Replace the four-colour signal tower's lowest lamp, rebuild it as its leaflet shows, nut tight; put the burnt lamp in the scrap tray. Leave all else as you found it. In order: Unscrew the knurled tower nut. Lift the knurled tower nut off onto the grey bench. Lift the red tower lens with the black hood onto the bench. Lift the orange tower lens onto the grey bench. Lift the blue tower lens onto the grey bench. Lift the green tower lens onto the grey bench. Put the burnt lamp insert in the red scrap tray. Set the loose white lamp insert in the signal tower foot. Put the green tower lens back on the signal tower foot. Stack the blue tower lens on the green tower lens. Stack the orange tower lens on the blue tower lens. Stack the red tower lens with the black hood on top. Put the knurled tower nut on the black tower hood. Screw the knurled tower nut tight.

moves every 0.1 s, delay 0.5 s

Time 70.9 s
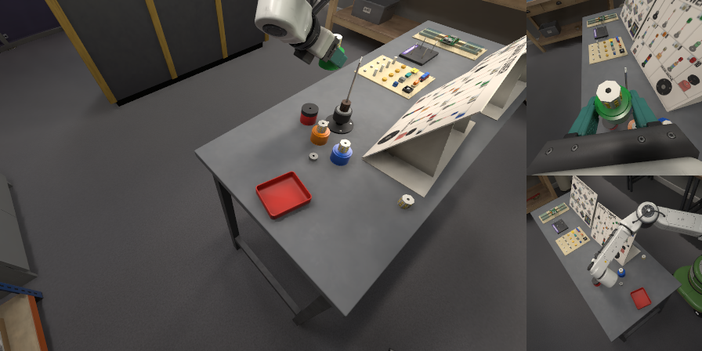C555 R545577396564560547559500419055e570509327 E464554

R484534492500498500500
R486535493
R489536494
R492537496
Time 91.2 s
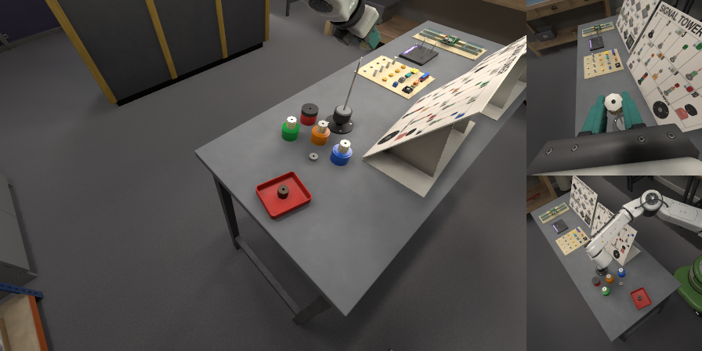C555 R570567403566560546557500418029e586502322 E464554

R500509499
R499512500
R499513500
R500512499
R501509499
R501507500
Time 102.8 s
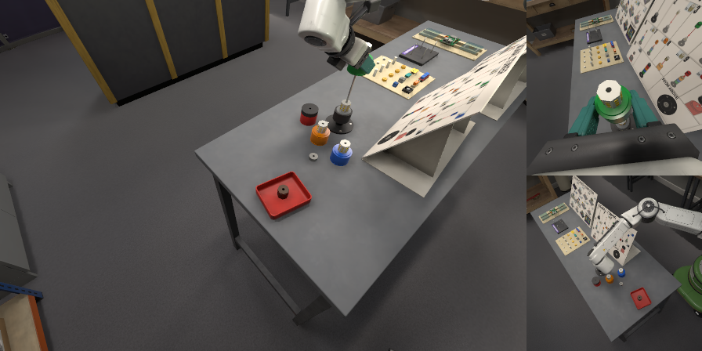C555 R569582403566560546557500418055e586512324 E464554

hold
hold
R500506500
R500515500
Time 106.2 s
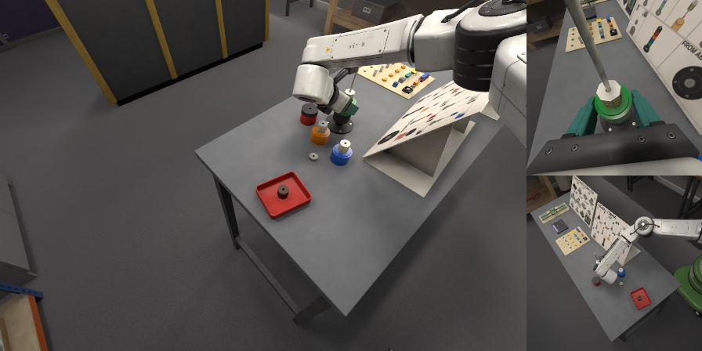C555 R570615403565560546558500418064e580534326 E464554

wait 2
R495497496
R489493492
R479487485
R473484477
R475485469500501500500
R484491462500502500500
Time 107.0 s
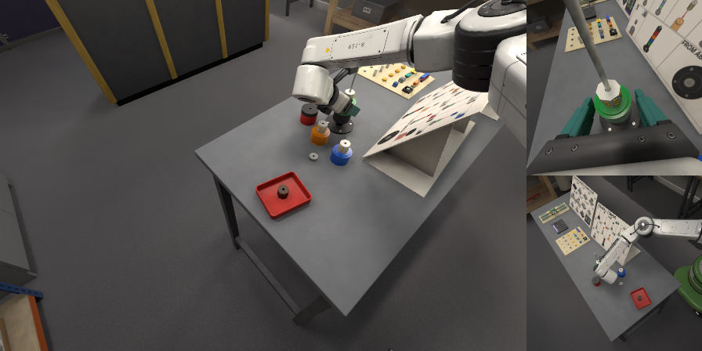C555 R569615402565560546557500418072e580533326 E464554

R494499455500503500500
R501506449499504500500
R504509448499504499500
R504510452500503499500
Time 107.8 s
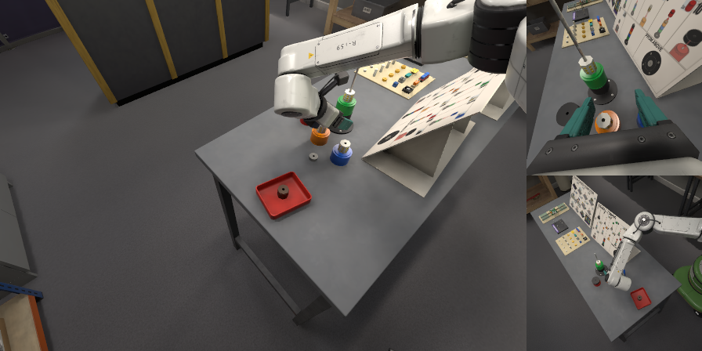C555 R557610375567560544555500416072e583527326 E464554

hold
R501500500500501500500
hold
R500500500
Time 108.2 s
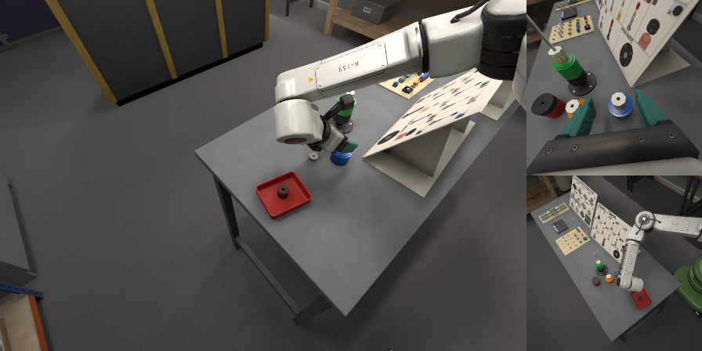C555 R558613363568560543553501415072e584529326 E464554

hold
hold
R501505501
R503511502
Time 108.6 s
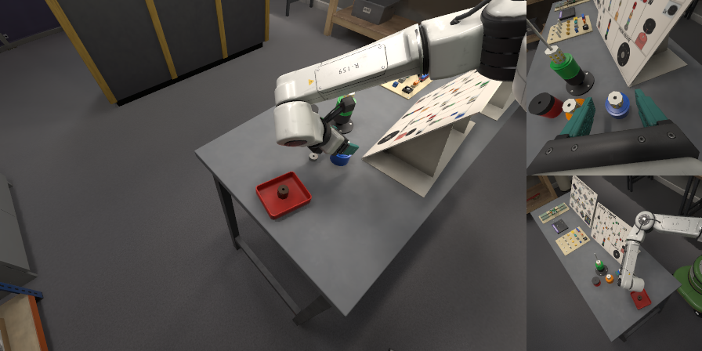C555 R558613362568560542552500415072e584529325 E464554

R506521503
R508529504
R507529504
R506524503
R504517502500500500500
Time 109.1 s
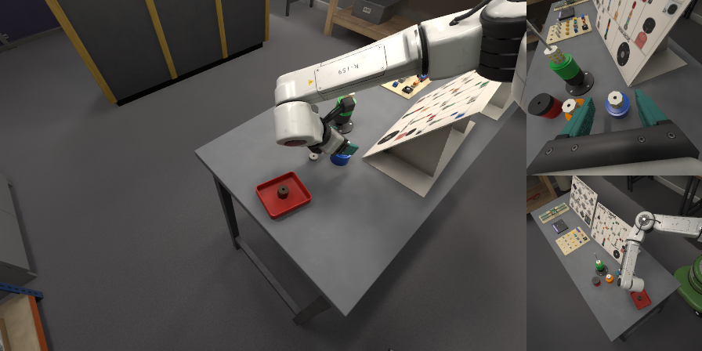C555 R558614362568560542552500415072e584530325 E464554

R503512501500500500476
hold
R501501500
hold
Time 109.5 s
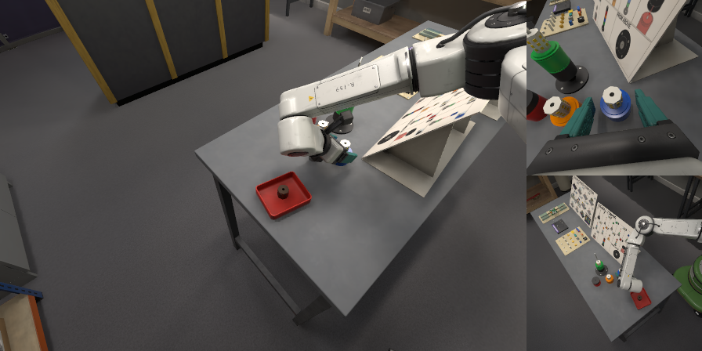C555 R561626364568560542552500414072e584538325 E464554

hold
hold
hold
hold
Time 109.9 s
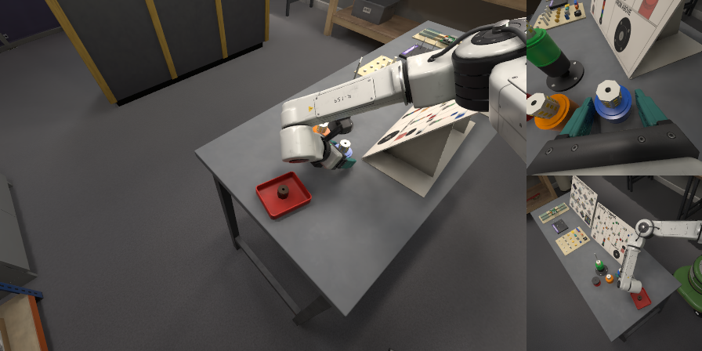C555 R562630364568560541552500414072e583541325 E464554

R500500500500500500492
hold
hold
R500493500
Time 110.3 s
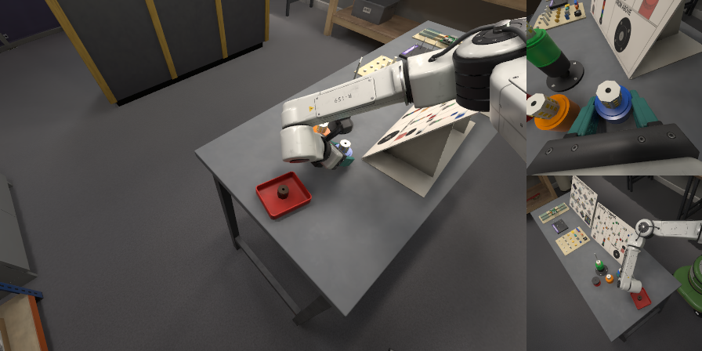C555 R563630364568560541552500414055e583540325 E464554

R500484500
R500471500
R500460500
R502452502
R503450505
R506453509500499500500
R508457513
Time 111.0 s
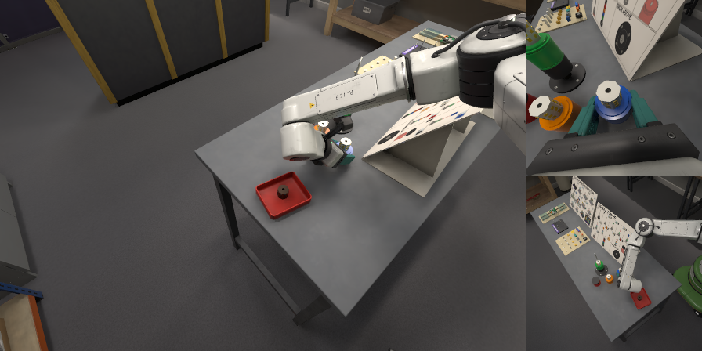C555 R562626364568560542552500415055e585536325 E464554

R509459517500498499500
R506461520
R505461523500499500500
R503462525500499500500
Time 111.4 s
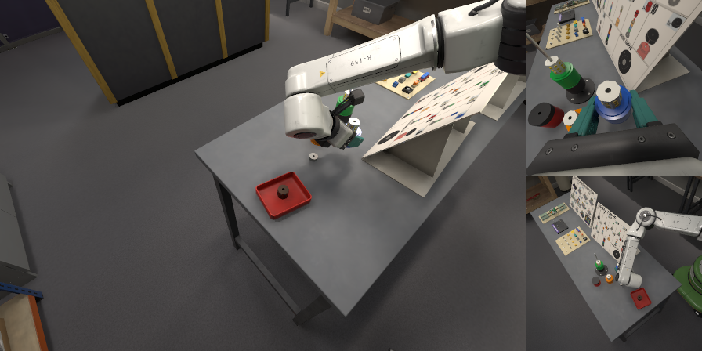C555 R563608365568560542552500415055e589525324 E464554

R502462525500498500500
R500463526
R501465529501499500500
R502470532
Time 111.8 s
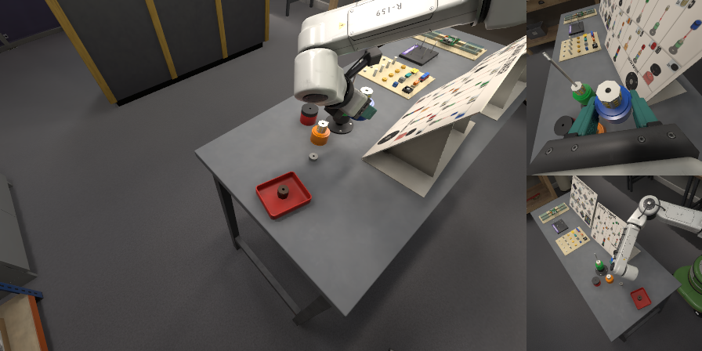C555 R566589373567560543554500416055e593509321 E464554

R504480535500499500500
R505491535500498500500
R505499529
R503501519
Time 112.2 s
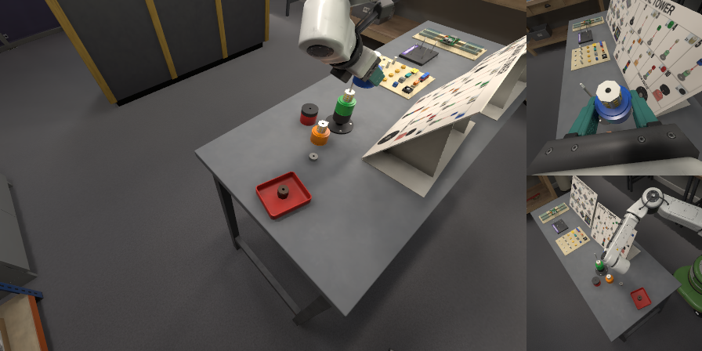C555 R567575383566560544556500417055e593503320 E464554

R501501509
hold
R500500500
hold
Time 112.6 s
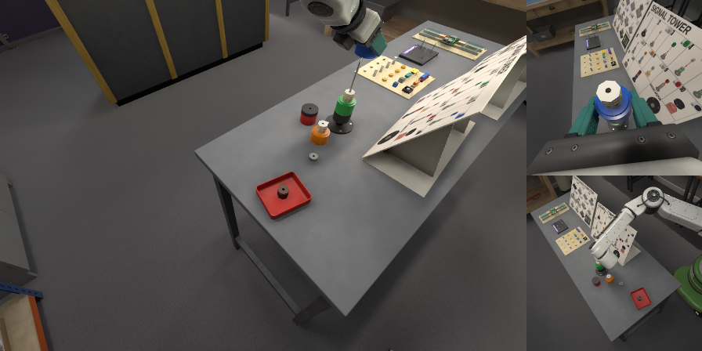C555 R569566399566560545557500418055e588502321 E464554

hold
R501505500
R501511500
R500520500
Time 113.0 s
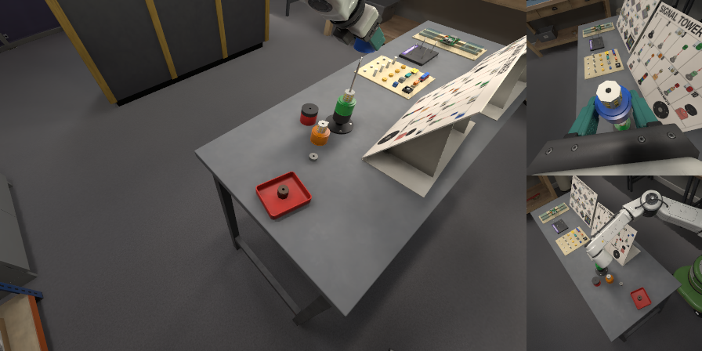C555 R569566403565560546557500418055e587503322 E464554

R500526499
R500527499
R500522500
R499515500
R500510500
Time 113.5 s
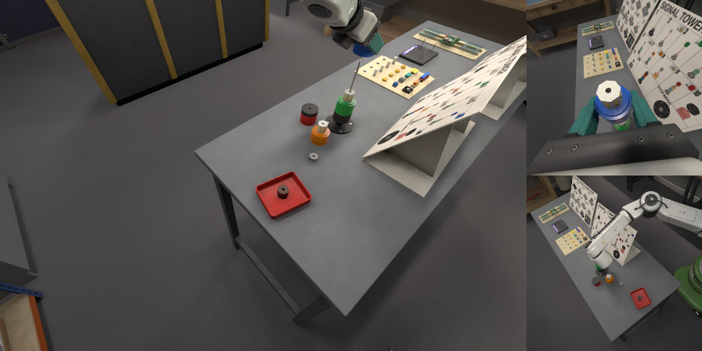C555 R570570403565560546557500418055e587504322 E464554

R500508499
R500508499
R500507500
R501505500
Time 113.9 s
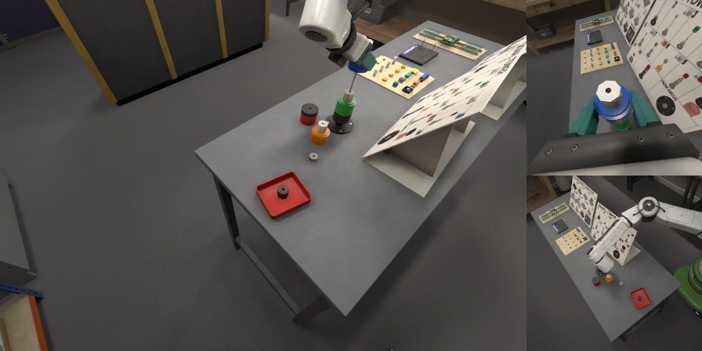C555 R570580403566560546557500418055e586511324 E464554

hold
R500501500
hold
hold
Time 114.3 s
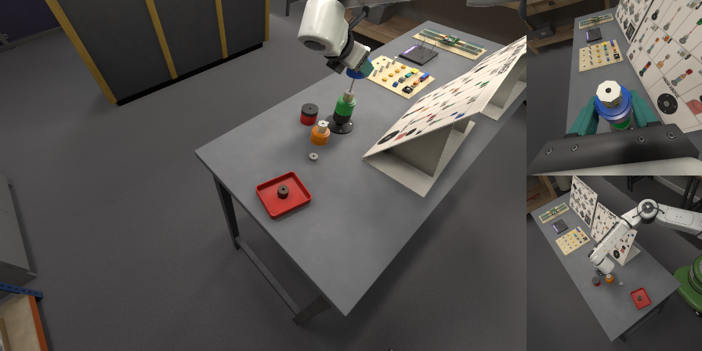C555 R570584403565560546557500418055e586514324 E464554

hold
R500504500
R500510500
R500521500
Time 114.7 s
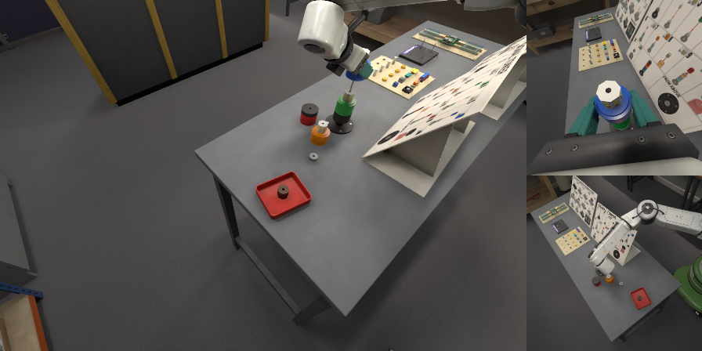C555 R570585403565560546557500418055e586514324 E464554

R500530500
R500533500
R500530499
R500522499
R500513500
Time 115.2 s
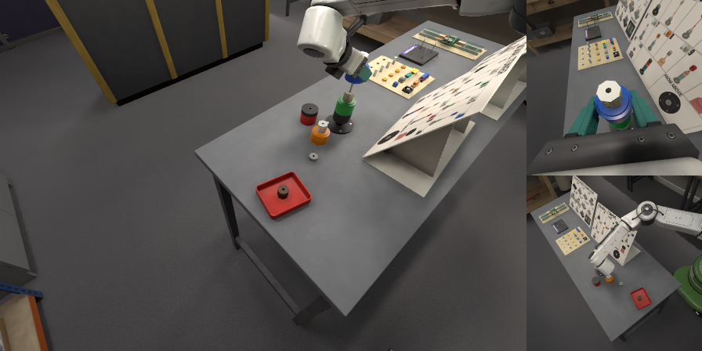C555 R570590403566560546557500418055e585517325 E464554

R500507500
R499506500
R500505500
R500504500
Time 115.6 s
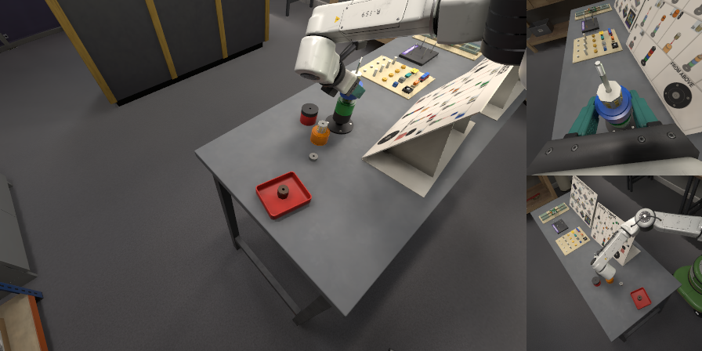C555 R570603403566560546557500418055e583525326 E464554

hold
hold
R500500499500500500517
hold
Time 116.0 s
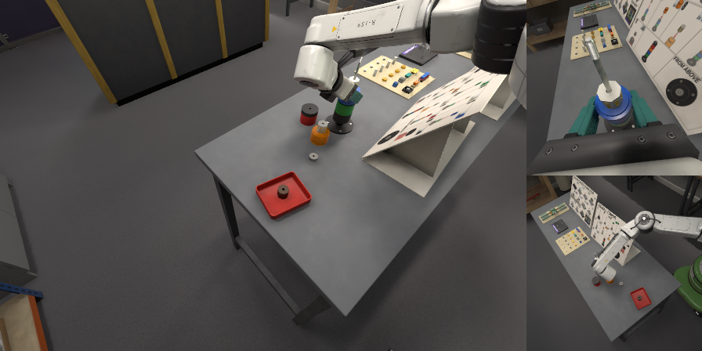C555 R570605403566560546557500418055e582527326 E464554

hold
hold
R500500500
hold
hold
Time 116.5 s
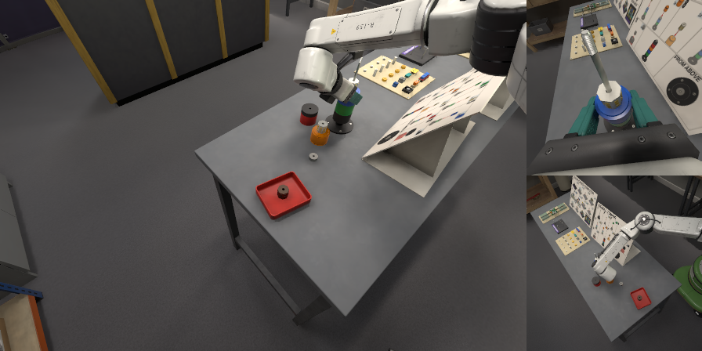C555 R570606403566560546557500418055e582528326 E464554

hold
hold
hold
R496497497
R490494493
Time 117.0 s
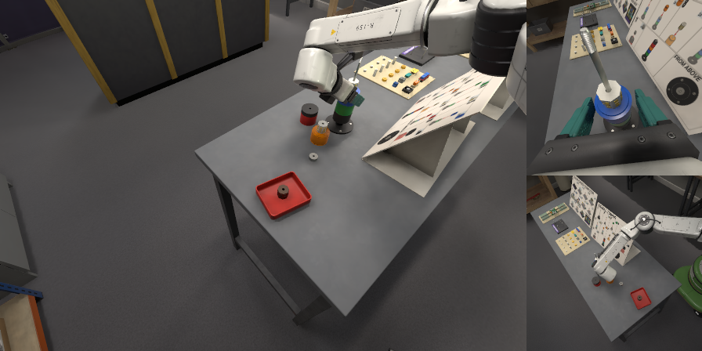C555 R570606403566560546557500418072e582528326 E464554

R481489486
R474486480
R473488475
R477495472
R482506472
R485516475
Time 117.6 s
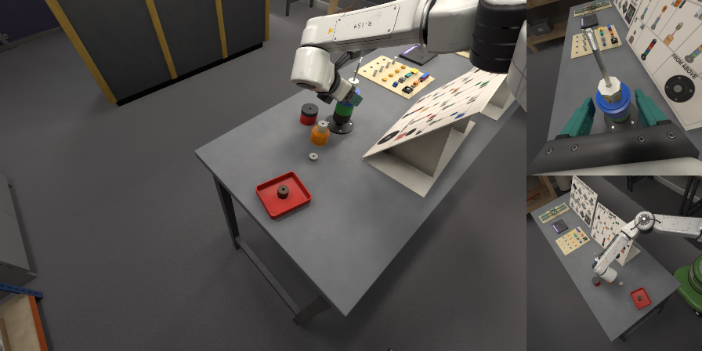C555 R565604400565560546557500418072e581526326 E464554

R482524481
R478526487500499500500
R480520492
R487513496
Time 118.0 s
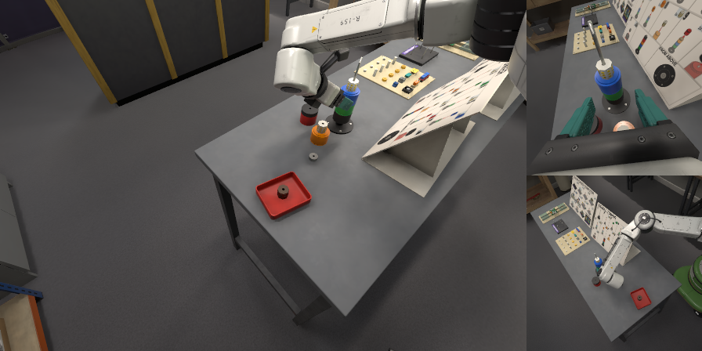C555 R555602389565560546558500418072e579524327 E464554

R494506499
hold
hold
hold
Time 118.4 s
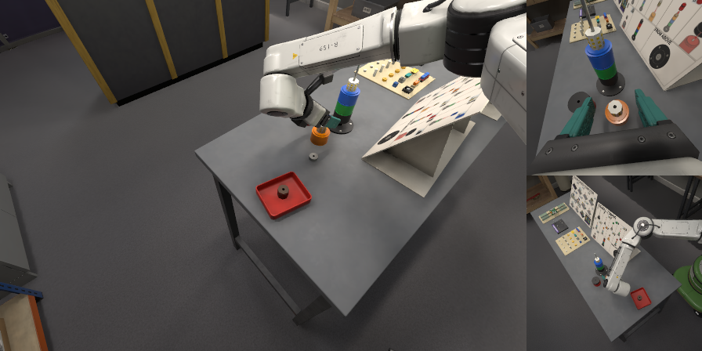C555 R548611383565560547558500419072e574529328 E464554

hold
R502505500
R503511501
R505521503
R507528505
R507529505
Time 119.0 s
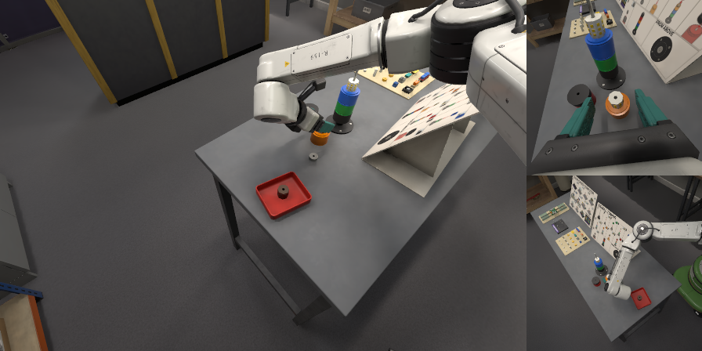C555 R545613382565560547558500419072e571532328 E464554

R506524504
R505517502
R504511502500500500476
R502506501
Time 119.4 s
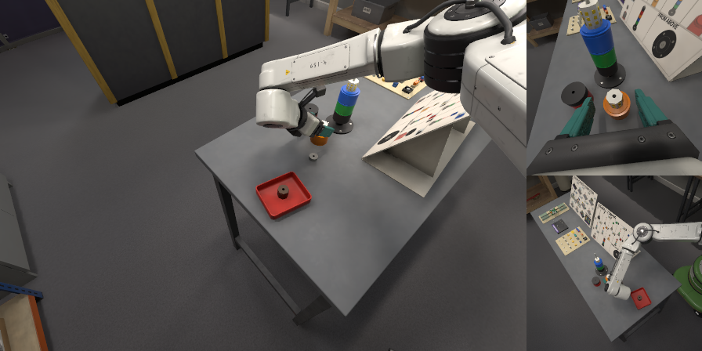C555 R547620383565560547558500419072e571535328 E464554

R500502500
hold
hold
hold
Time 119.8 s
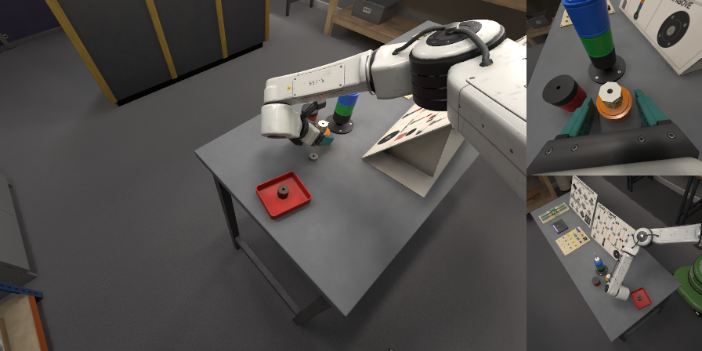C555 R550629385565560547558500419072e569542327 E464554

hold
R500494500
R500486500500500500492
R500473500
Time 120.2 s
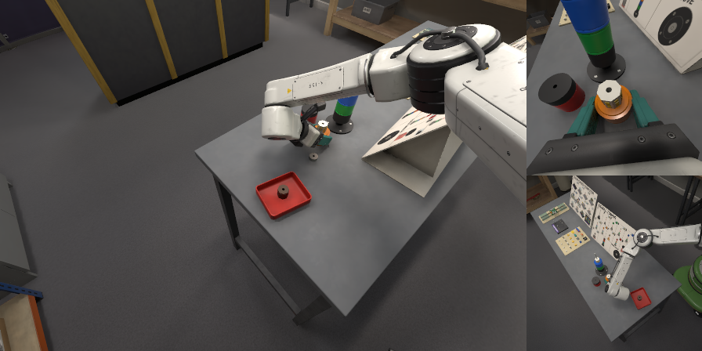C555 R550630385565560546558500419056e569543327 E464554

R501462500
R502454502
R503452503
R505454505
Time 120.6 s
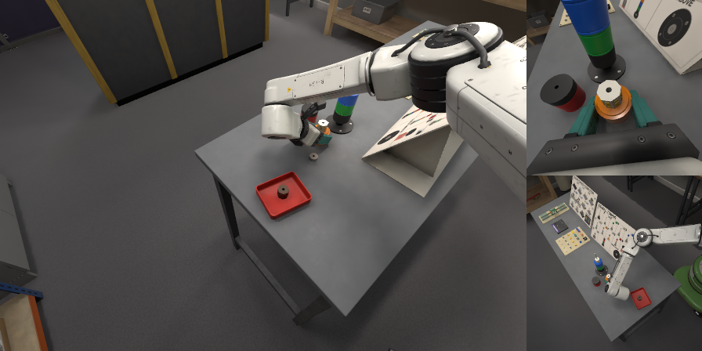C555 R550628385565560547558500419055e570541327 E464554

R507457506
R509459509
R509459510
R510459510
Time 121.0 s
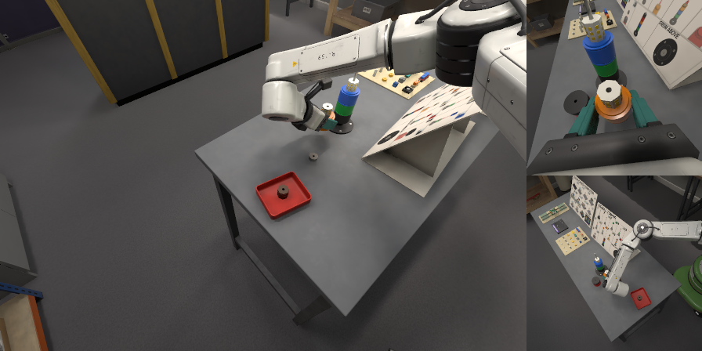C555 R550610386565560547558500419055e575529328 E464554

R511459509
R510459508500501500500
R510460508
R512463510
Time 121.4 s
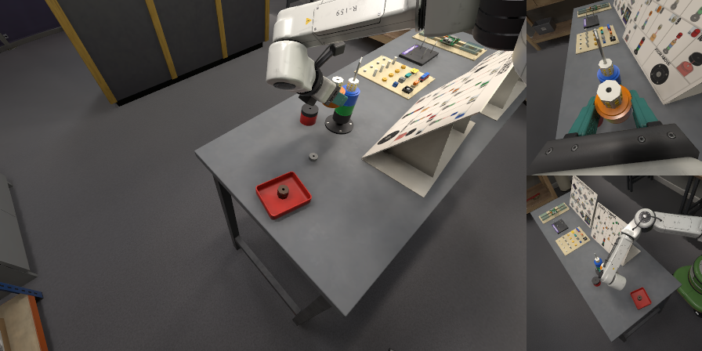C555 R553594389565560547558500419055e578520327 E464554

R516469513
R520482516
R523494519
R519500517
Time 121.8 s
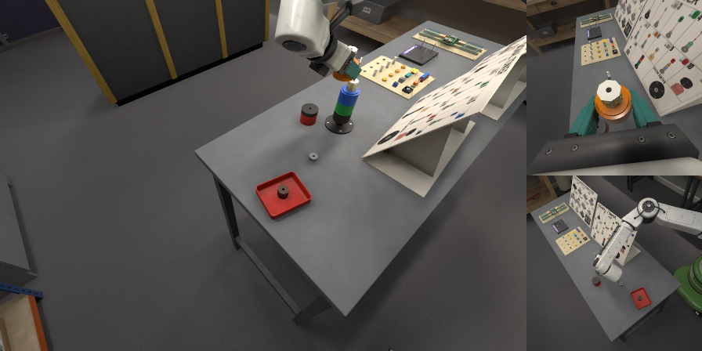C555 R557577392565560546558500418055e582509325 E464554

R513501512
hold
hold
R500499500
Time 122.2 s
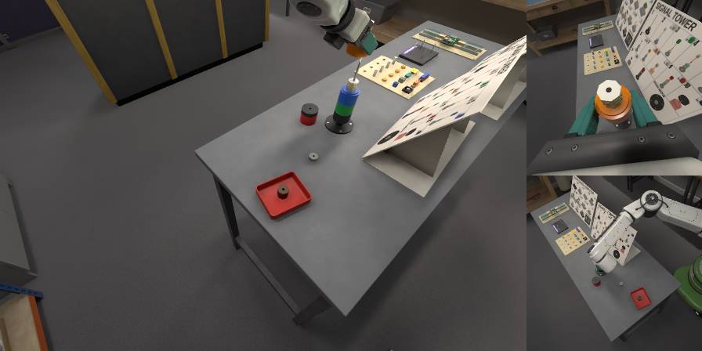C555 R566566399566560546557500418055e587503322 E464554

hold
hold
hold
R500504500
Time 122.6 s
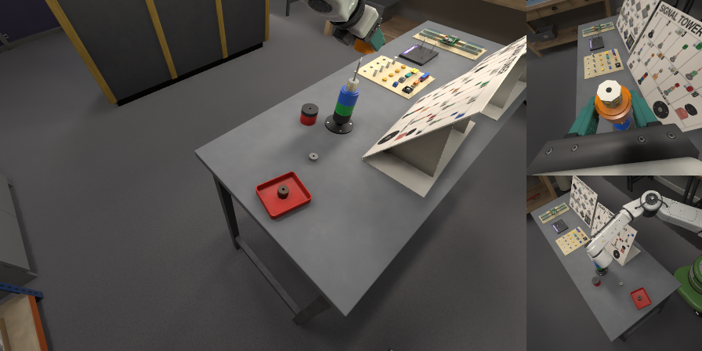C555 R569567402565560546557500418055e588504322 E464554

R500511500
R500521500
R500527500
R499527499
R499521499
R500515499
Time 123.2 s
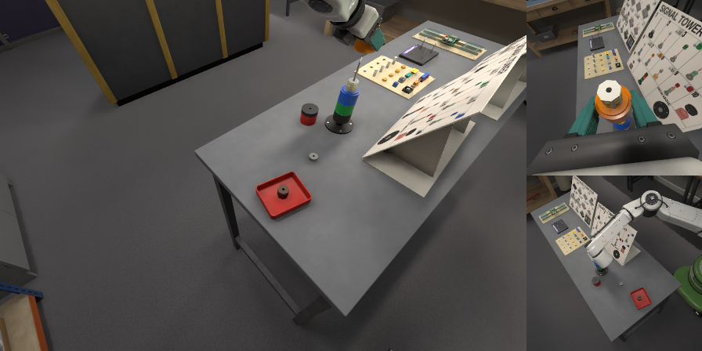C555 R570567403565560546557500418055e588504322 E464554

R500510500
R500508500
R500507500
R501506500
